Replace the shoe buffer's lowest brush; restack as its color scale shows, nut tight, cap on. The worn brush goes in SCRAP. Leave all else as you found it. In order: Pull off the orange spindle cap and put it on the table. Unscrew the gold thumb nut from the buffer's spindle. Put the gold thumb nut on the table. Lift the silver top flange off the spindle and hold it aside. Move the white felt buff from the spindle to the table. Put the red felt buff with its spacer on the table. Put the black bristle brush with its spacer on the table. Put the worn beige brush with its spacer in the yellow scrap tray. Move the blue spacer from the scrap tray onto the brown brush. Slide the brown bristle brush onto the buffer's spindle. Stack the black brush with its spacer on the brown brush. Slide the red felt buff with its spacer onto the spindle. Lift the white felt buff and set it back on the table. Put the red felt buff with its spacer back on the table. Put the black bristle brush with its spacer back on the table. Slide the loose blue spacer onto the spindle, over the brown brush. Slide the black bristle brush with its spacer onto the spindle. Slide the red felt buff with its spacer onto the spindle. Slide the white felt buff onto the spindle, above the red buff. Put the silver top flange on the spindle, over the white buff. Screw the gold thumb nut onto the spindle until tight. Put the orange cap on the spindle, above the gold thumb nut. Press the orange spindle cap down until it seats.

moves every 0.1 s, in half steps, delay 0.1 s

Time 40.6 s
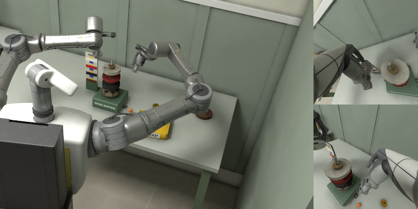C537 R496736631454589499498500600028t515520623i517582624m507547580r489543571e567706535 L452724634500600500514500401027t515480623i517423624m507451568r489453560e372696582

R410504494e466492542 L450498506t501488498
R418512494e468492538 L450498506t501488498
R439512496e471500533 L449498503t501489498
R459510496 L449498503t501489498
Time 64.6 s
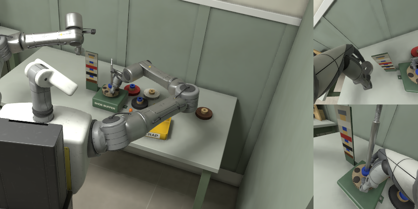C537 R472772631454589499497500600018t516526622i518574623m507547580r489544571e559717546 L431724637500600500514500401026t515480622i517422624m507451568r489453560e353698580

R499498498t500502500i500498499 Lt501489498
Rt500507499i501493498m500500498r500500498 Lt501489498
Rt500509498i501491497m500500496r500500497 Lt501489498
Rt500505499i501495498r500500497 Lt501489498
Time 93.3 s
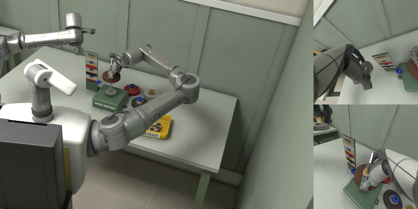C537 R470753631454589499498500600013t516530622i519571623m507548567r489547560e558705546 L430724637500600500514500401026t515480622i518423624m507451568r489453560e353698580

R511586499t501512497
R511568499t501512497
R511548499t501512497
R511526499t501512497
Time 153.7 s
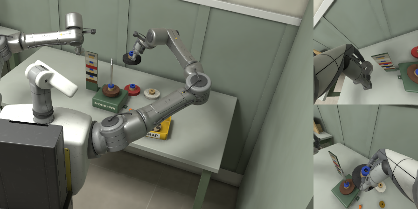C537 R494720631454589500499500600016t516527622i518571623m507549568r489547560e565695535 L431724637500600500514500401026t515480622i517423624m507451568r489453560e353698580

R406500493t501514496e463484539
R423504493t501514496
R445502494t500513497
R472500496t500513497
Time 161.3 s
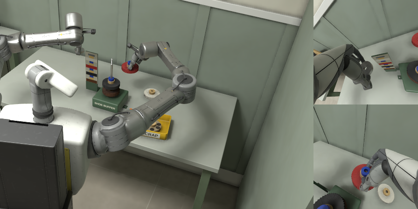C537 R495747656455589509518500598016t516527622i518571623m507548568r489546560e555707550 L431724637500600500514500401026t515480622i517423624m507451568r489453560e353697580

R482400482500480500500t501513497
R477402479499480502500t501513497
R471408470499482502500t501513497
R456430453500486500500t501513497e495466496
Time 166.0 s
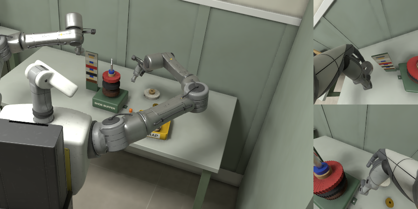C537 R502758640455589508517501598030t514519622i516583623m506547580r489543571e566709537 L431724638500600500514500401026t515480622i517423624m507451568r489453560e353698580

R564562538500530500500
R561560539502530499500
R561560539501530498500e482518524
R558556536501528498500
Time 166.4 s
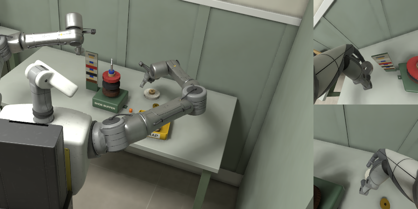C537 R517772649457589517538501592030t514519622i516583623m506547580r489543571e565713538 L431724637500600500514500401026t515480622i517423624m507451568r489453560e353697580

R546542528502522499500
R530530519502516499500
R514514508501510498500
hold
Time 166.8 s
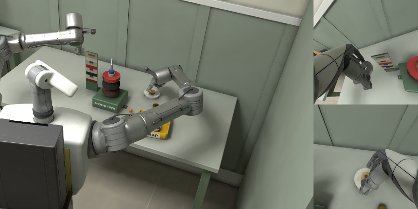C537 R527782656460589524553501585030t514519622i516583623m506547580r489543571e563717542 L431724637500600500514500401026t515480622i517423624m507451568r489453560e353697580

R498496499
hold
R496500499t500502500i500498500
R497514497t501505500i501495500
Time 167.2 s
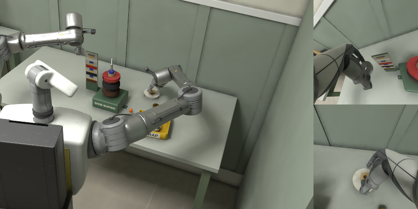C537 R528783657461589525554501584030t514519622i516583623m506547580r489543571e562717542 L431724637500600500514500401026t515480622i517423624m507451568r489453560e353697580

R499528498
R501532498i501495500
R499530498t500502500i500495500
R497516497t500503500i500495500
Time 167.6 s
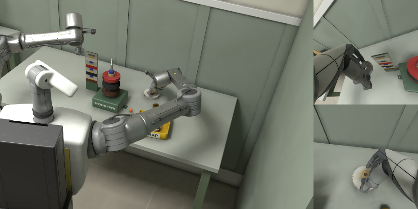C537 R528788657461589525554501584023t515523622i517578623m506547580r489543571e562720543 L431724637500600500514500401026t515480622i517423624m507451568r489453560e353697580

Rt500504500i500495500
R499496498t501504500i501495500
Rt500501500i500499500
Rt500504499i501495498m500500499
Rt501510498i502491496m500500496r500500497
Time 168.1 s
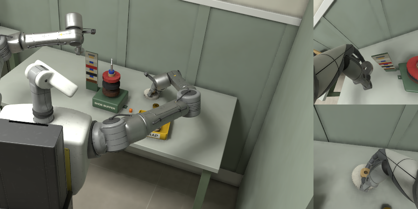C537 R528791657461589525554500584018t516526622i518573624m507547580r489543571e561721543 L431724637500600500514500401026t515480622i517423624m507451568r489453560e353697580

Rt501514496i502486494
Rt501513496i502488495m500500497r500500497
Rt501514496i502487495m500500497r500500497
R497492497t501514497m500500497r500500497
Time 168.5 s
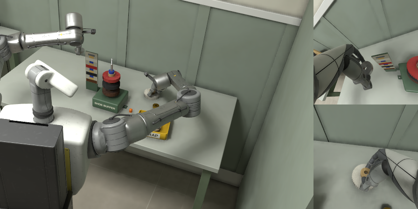C537 R528791657461589525554500584015t516527622i518572623m507547576r489543568e561721543 L431724637500600500514500401026t515480622i517423624m507451568r489453560e353697580

R497474497t501513497m500500497r500501497
R493452496501498498500t501513497m500500497r500501497
R478426489501490498500t501513497m500500497r500501497
R465408483500484500500t501513497m500500497r500501497
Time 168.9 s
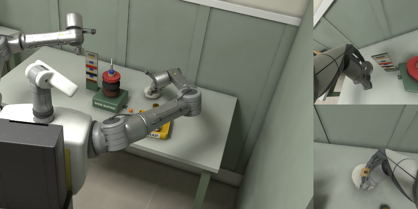C537 R528786656461589525554500584015t516528622i518572623m507547573r489544564e562718543 L431724638500600500514500401026t515480622i517423624m507451568r489453560e353697580

R456404479500480500500t501513497m500500497
R453404477500476500500t501513496m500501497r500501498
R449402476500476500500t501513496r500501499
R449404476499476502500t501513497r500502499
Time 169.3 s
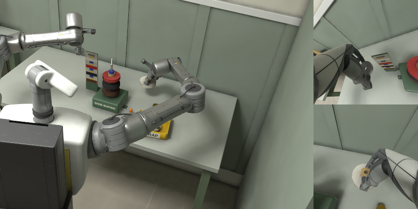C537 R519766652459589519541499591015t516528622i518572623m507548569r489545561e564711540 L431724637500600500514500401026t515480622i517423624m507451568r489453560e353697580

R447404476499476502500t501513497
R449404476500476500500t501513497
R449404476500474500500t501513497
R448404478500474500500t501513497
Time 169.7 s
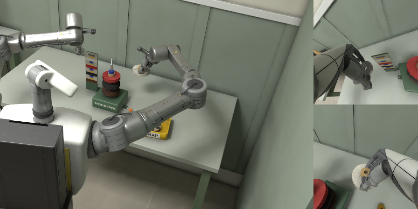C537 R508745647456589512525499597016t516528622i518572623m507548568r489547560e564704539 L431724637500600500514500401026t515480622i517423624m507451568r489453560e353697580

R448404478500476500500t501513497e480472517
R445408475499478502500t501513496e477470520
R434420470499480502500t501513496e477474520
R421440464500482500500t501513497
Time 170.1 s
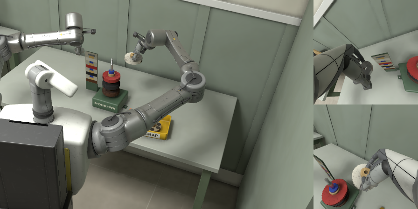C537 R497725642454589504507500600016t516528622i518572623m507548568r489547560e561698541 L431724637500600500514500401026t515480622i517423624m507451568r489453560e353697580

R412470459500488500500t501513497
R411496456
R426506463t501513497
R445506473t501513497
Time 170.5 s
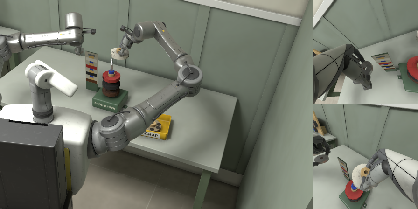C537 R479718634454589500498499600016t516528622i518572623m507548568r489547560e557693544 L431724637500600500514500401026t515480622i517423624m507451568r489453560e353697580

R471502485t502513497i502487496
Rt502513496
hold
hold
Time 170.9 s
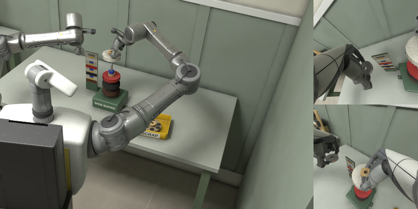C537 R471719631454589499498500600016t516528622i518572623m507548568r489547560e556692545 L431724637500600500514500401026t515480622i517423624m507451568r489453560e353697580

R501500498
R501504498
R501512498
R499522498
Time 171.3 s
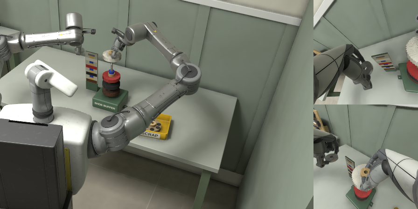C537 R472720631454589499498500600016t516528622i518572624m507548568r489547560e556693545 L431724637500600500514500401026t515480622i517423624m507451568r489453560e353697580

R498536499
R497548497
R497556497
R499556498e501522504
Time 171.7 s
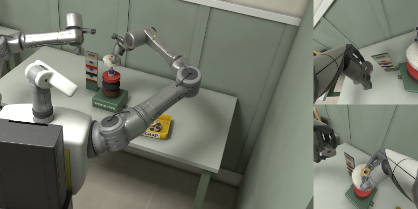C537 R472728631454589499498500600016t516528622i518572624m507548568r489547560e557696545 L431724637500600500514500401026t515480622i517423624m507451568r489453560e353697580

R499546498e501516502
R499530498
R499514498
hold
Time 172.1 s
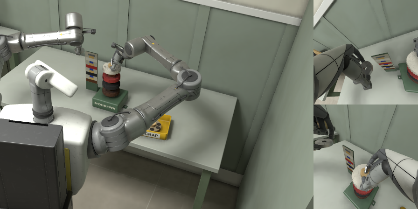C537 R472738631454589499498500600016t516528622i518572624m507548568r489547560e558699545 L431724637500600500514500401026t515480622i517423624m507451568r489453560e353697580

hold
R497498497t501510498i501490496
R497500497t500503499i500496499
R499500498t500499500i500501500
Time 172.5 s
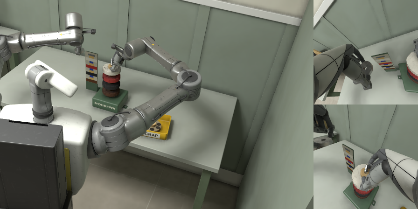C537 R472739631454589499498500600016t516528622i518572624m507548568r489547560e558700545 L431724637500600500514500401026t515480622i517423624m507451568r489453560e353697580

L501498498
Rt500499500i500501500 L516498494
R501498498 L531498493
R515492498t500497500i500503500 L542498492
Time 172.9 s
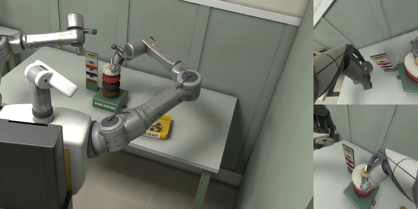C537 R472739631454589499498500600019t516526622i518574624m507548568r489547560e558700545 L433725637500600500514500401026t515480622i517423624m507451568r489453560e355697580

R536484498t499493500i499508500m500499504r500499503 L547498491
R563480498501500498500t499493501i499509500m500499507r500497507 L547496489
R580486499500500494500t499496501i499505500m500498508r500497507 L547498489
R578512498501498484500t500499500m500500507r500498507 L547498489
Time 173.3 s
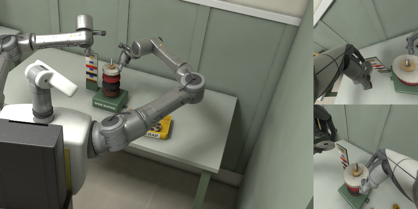C537 R483736631455589500498500600028t515520622i517582624m507547573r489545565e562700541 L444725636500600500514500401026t515480622i517423624m507451568r489453560e364697581

R568538497500498473500m500500505 L545498490
R557552496502500467500r500500503 L545498490501500498500
R549556496502500465500m500500502 L545498490e549492498
R545558495500500465500r500500501 L547498489
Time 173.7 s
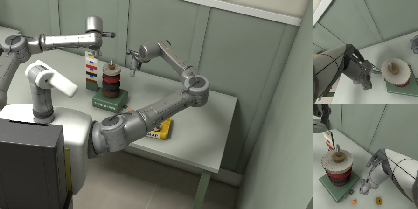C537 R498746631474596500497500600028t515520622i517582624m507547579r489544570e565700536 L455725634500600500514500401026t515480622i517423624m507451568r489453560e374697581

R545558495500500465500e494492507 L547496489
R545560495502500465500e493494508 L545498490
R547560495502500465500e495506509 L545498490
R547560495502500465500 L543498490
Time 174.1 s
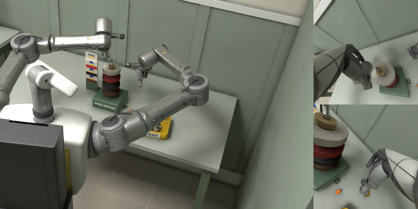C537 R510760630499600500497500600028t515520622i517582624m507547580r489544571e565699536 L465725632500600500514500401026t515480622i517423624m507451568r489453560e384695580

R547560495500498465500 L538498493
R545560495500500465500 L521498494
R545560495502500465500
R545560495502500465500 L497496497
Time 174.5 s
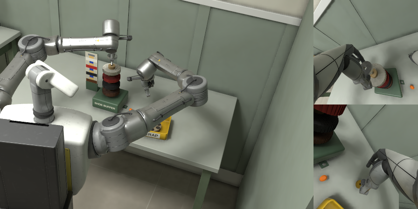C537 R523774630525597501497500600028t515520622i517582624m507547580r489544571e564701538 L472725631500600500515500401026t515480622i517423624m507451568r489453560e392695579

R543558494502500467500
R535544496502500473500
R524532497501500482500
R509514497501500490500
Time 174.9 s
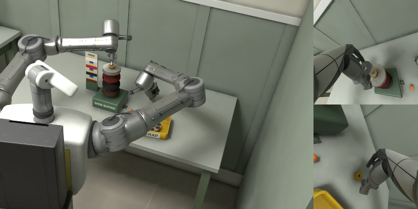C537 R532785629545589502496500600028t515520622i517582624m507547580r489544571e563705541 L472725631500600500514500401026t515480622i517423624m507451568r489453560e392695579

R501502496
hold
hold
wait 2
R501514498t500503501i500496500 L497500497t502483497i502517494
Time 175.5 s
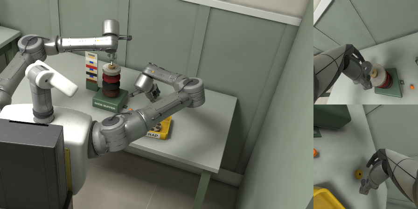C537 R533786629548588502496500600028t515520622i517582624m507547580r489544571e562706541 L472725631500600500514500401026t515480622i517423624m507451568r489453560e392695579

R503530497t500504501i500495500 L497502497t503480496i503519493
R503536497i500495500 L496512499t503478494i504522492
R501530498i501495500 L497522497t503479494
R498516499t501504500i501495500 L497532497t503479494
